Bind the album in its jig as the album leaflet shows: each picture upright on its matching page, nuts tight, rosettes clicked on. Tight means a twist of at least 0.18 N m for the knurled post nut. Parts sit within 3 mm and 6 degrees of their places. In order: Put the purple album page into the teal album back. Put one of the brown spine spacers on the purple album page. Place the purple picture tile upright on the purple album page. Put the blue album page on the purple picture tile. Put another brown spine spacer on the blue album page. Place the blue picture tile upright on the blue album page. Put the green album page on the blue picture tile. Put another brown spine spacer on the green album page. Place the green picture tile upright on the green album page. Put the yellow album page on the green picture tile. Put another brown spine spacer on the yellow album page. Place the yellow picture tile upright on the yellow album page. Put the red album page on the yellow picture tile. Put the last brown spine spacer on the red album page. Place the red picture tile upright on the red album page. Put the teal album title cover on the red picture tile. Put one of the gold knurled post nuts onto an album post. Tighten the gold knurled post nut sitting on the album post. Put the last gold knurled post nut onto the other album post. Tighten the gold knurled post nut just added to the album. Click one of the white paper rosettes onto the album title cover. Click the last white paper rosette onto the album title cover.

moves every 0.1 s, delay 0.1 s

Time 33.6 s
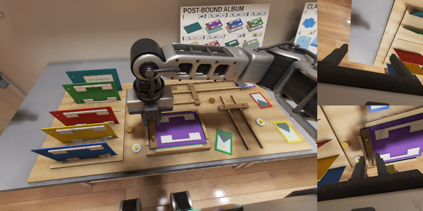C552 R495593304500600496599500511027e567547311 L381566316500600500599500511110e373522246 E493552

hold
hold
R512500507501495501540
R526501516501488501540
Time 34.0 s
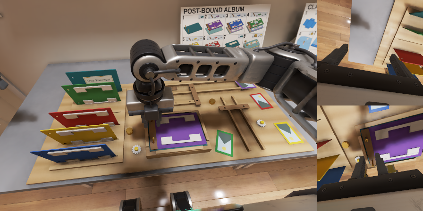C552 R496593303500600496599500511027e567547311 L381566316500600500599500511110e373522245 E493552

R540501525501482502540
R549502531502477502513
R555502534502474502500
R557502535502473502500
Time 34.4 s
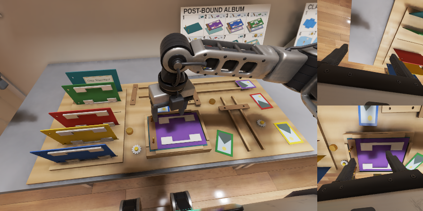C552 R511593313498600498594502535078e584545307 L381566316500600500599500511110e373522245 E493552

R558501535502473502500
R558502535502473502500
R558502535502473503500
R557502535503473503500
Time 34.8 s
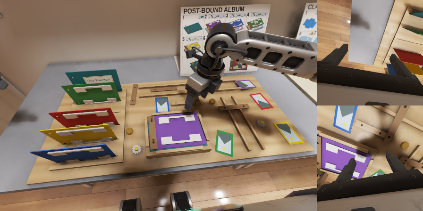C552 R537594328495600500572503569078e603542295 L381566316500600500599500511110e373522245 E493552

R557502535503473502500
R557502535502473502500
R557502535502472502500
R558502535503472502500
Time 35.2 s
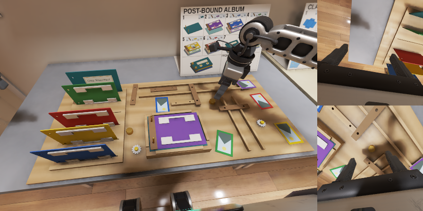C552 R562595343491600500540503592078e612539287 L381566316500600500599500511110e373522245 E493552

R558502534503473502500
R556502534503473502500
R549501531502476502500
R543501528502479502500
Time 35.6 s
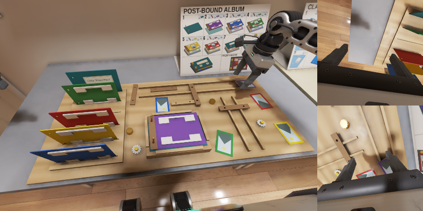C552 R587596358487599500500500600078e611539288 L381566316500600500599500511110e373522245 E493552

R533504522502483501500
R522510514502488500500
R512510508501493499500
hold
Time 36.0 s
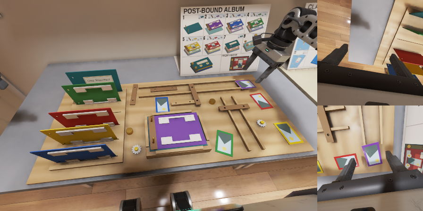C552 R602598367484599498476498597078e603539297 L381566316500600500599500511110e373522245 E493552

hold
hold
R500500500500500500500
hold
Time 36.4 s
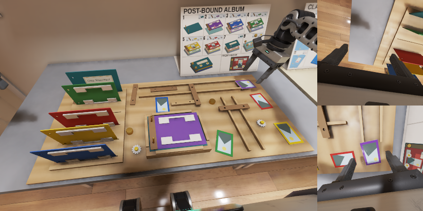C552 R603599368485599498473498596078e601540298 L381566316500600500599500511110e373522245 E493552

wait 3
R499500501
hold
hold
R501502500
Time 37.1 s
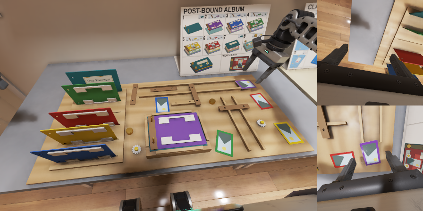C552 R603599368485599498473498596078e600540298 L381566316500600500599500511110e373522245 E493552

R501512501500501499500
R501522501499501499500
R500524501499501499500
R499522500
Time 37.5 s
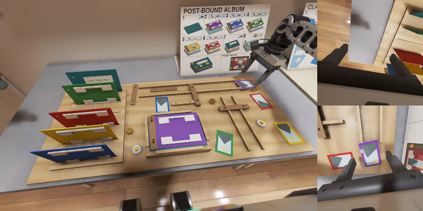C552 R604604369486599498474499597078e598542299 L381566316500600500599500511110e373522245 E493552

R499517500
R499511500
R499505500
hold
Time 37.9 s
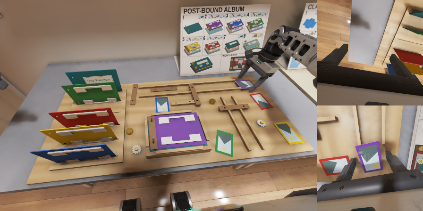C552 R603612369486599497474499597078e596545301 L381566316500600500599500511110e373522245 E493552

hold
R500500500500500500460
R500500500500500500460
R500500500500500500460
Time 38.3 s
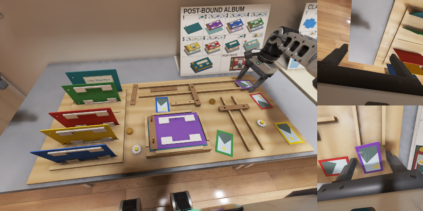C552 R603612369486599497474499597074e596545300 L381566316500600500599500511110e373522245 E493552

R500500500500500500490
R500500500500500500490
R500500500500500500490
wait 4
R498489499500499500500
R495479496500498500500
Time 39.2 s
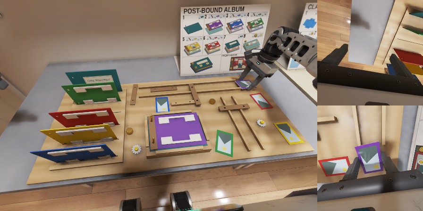C552 R603612368486599497474499597055e596545300 L381566316500600500599500511110e373522245 E493552

R486481488500493499500
R475490481501488499500
R467496474501484499500
R459496468501480500500e522495478
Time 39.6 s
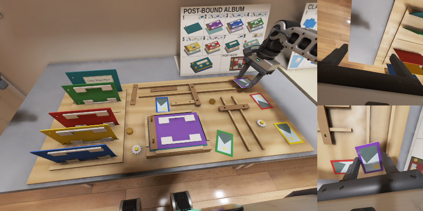C552 R595605363488599497462498592055e605542294 L381566316500600500599500511110e373522245 E493552

R454496464501478499500
R452496462501477499500
R451497461501476499500
R451496462501476499500
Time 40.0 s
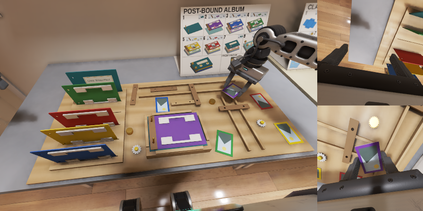C552 R575603347492600496434497575055e613541286 L381566316500600500599500511110e373522245 E493552

R450496463501476499500
R450496463502476499500
R450496462502476499500
R451495462501476499500
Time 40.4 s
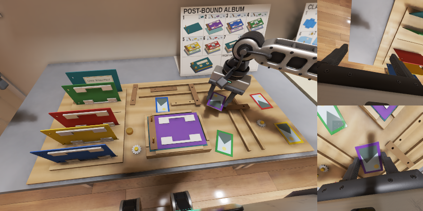C552 R554601331495600497412497546055e612541286 L381566316500600500599500511110e373522245 E493552

R451495463501477499500e481502520
R450496463502477499500
R452496464502477499500
R456496467501478499500
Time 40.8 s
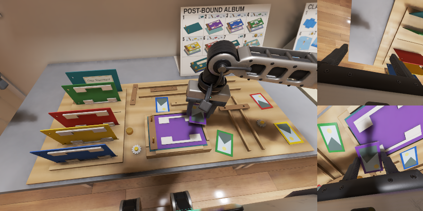C552 R532599314498600499401498513055e604543294 L381566316500600500599500511110e373522245 E493552

R464500473501483499500
R476507482501489499500
R488510491500494500500
R496506497
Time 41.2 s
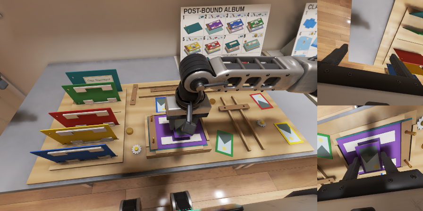C552 R519600304500600500400500490055e592546303 L381566316500600500599500511110e373522245 E493552

hold
hold
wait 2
R500503500
R500505500500500499500
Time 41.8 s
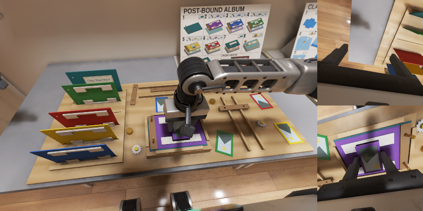C552 R518601304499600500401499489055e591547303 L381566316500600500599500511110e373522245 E493552

R499506500
R499505500
R500505500499500500500
R500504500
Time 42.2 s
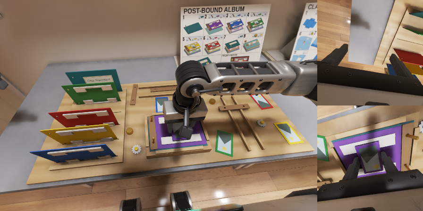C552 R518604304500600500401500489055e590548303 L381566316500600500599500511110e373522245 E493552

R500503500
hold
hold
R500500500500500500510
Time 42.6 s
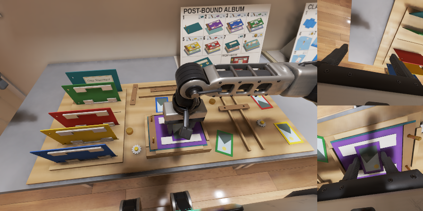C552 R518605304500600499401500489055e590549303 L381566316500600500599500511110e373522245 E493552

R500500500500500500509
hold
hold
R500498500
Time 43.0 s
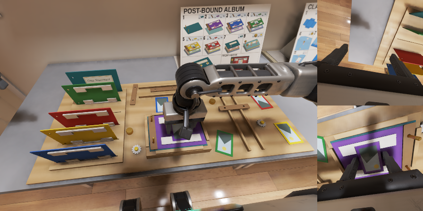C552 R518605304500600499401500489064e590549303 L381566316500600500599500511110e373522245 E493552

R500488500
R500478500
R500476500
R500480500
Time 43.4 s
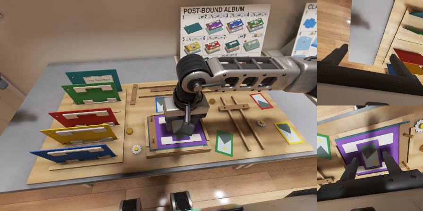C552 R518599304500600499401500489064e590546304 L381566316500600500599500511110e373522245 E493552

R500488500
hold
hold
hold
R496500497498504502468
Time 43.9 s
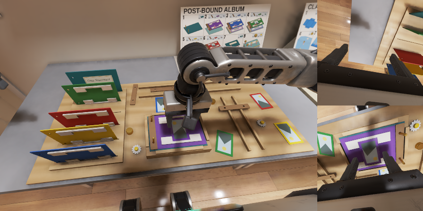C552 R518594304500600499401500489064e590544304 L381566316500600500599500511110e373522245 E493552

R490499495495508504500
R485497493492513506500
R481496490490517508500
R475495487488521510500
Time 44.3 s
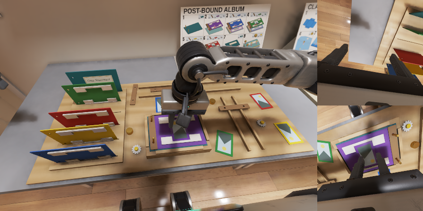C552 R514594302495600493400495501032e589545304 L381566316500600500599500511110e373522245 E493552

R470494485485525512500
R467493485483528513500
R466492485483529514500
R465492485483529514500
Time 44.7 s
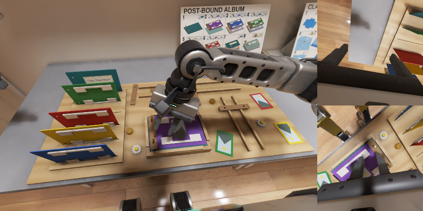C552 R502591296472594478410483539032e588551303 L381566316500600500599500511110e373522245 E493552

R465491486483529515500
R465491487483530515500
R466491487483529514500
R468491488484527513500
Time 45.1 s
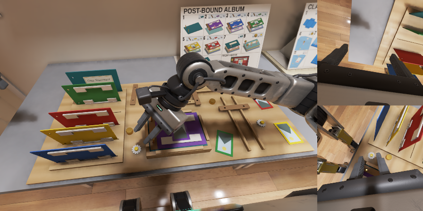C552 R487587290443578475440482578032e589559299 L381566316500600500599500511110e373522245 E493552

R471491490486525513500
R476493492488522511500
R481495494490517508500e494517491
R487496496493512506500
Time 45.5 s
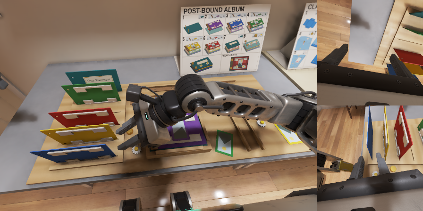C552 R474584286422561485476493597032e586569295 L381566316500600500599500511110e373522245 E493552

R492498497495508504500
R496499499497504502500
hold
hold
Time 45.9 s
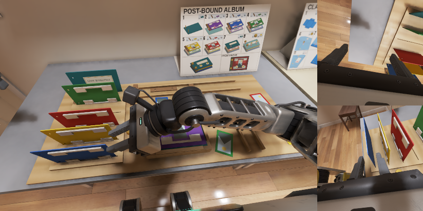C552 R470583284417555491489500599032e585573292 L381566316500600500599500511110e373522245 E493552

hold
R491506499
R482512498
R478515497
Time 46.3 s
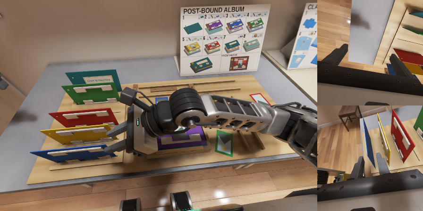C552 R467584284417555491489500599032e583574292 L381566316500600500599500511110e373522245 E493552

R480513498
R485510498
R489507499
R494504499
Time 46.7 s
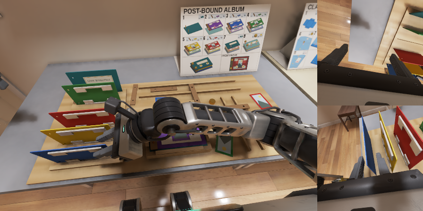C552 R459589283417555491489500599032e575579292 L381566316500600500599500511110e373522245 E493552

hold
hold
R500500500500501500468
hold
R500500500
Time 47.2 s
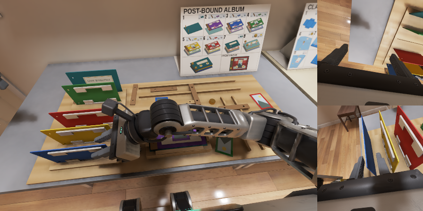C552 R458590283417555491489500599031e573580292 L381566316500600500599500511110e373522245 E493552

hold
hold
hold
R501489500
R502476500
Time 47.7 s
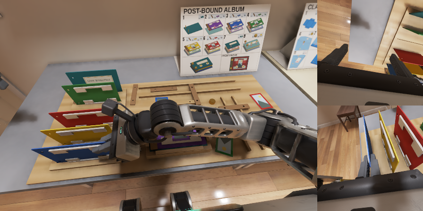C552 R458590283417555491490500599005e573580291 L381566316500600500599500511110e373522245 E493552

R505465501
R509458501e499480518
R513448502
R517442503499500500500
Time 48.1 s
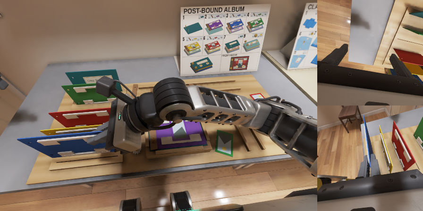C552 R461573284417555491490500599005e572574297 L381566316500600500599500511110e373522245 E493552

R523450506493500499500
R529466510486501498500
R536488516476502496500
R542505521468503494500
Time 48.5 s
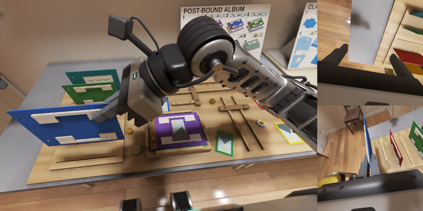C552 R473555287418555484491515598005e577562303 L381566316500600500599500511110e373522245 E493552

R546513525463503493500
R549515526462503492500
R550515526461504492500
R549516526461504492500
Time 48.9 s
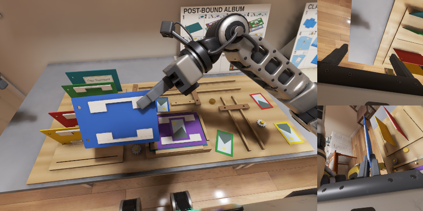C552 R493560297423548459500564577005e593564294 L381566316500600500599500511110e373522245 E493552

R549522526462503493500
R548530526465503493500
R545536523469503493500
R541538520473503494500
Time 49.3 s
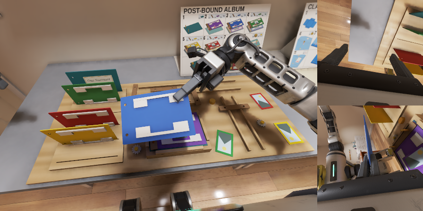C552 R514569308424529442511594532005e601565286 L381566316500600500599500511110e373522245 E493552

R533534516478502496500
R524529512484502497500
R514526507490501497500
R506523502
